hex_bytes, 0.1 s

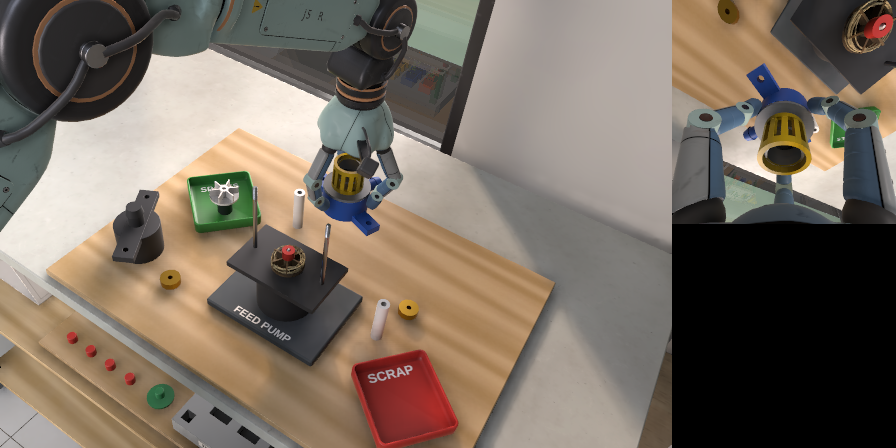R 65 552 614, 0 100 0, -92 0 39, 58, tips 0 -36 146, 33 19 147, -32 18 146. Camera 689, 6 71 70, 100 -9 0

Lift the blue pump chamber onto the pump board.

7FF801914808803891B19800800800800800800800800800
